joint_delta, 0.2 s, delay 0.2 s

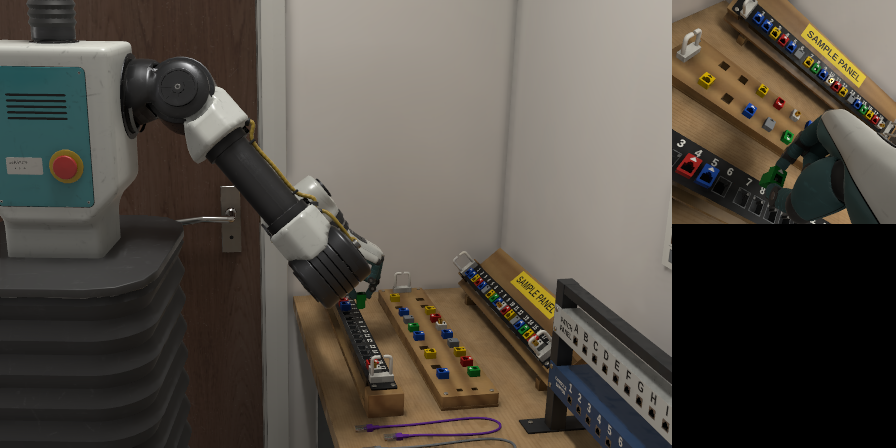R joints -23 41 122 0 -98 98, 280 -463 103, 1 0 -100, 17 -99 0, 7, tips 15 31 124, 16 60 125, 7 45 63, -10 42 56, -22 41 51. Torso joints 444. Base. Camera -1207 -419 677, 96 0 -28, 1 -100 1

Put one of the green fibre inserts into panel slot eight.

R486432497438514472493t501511497i502489497m500500500r500500500l500500500
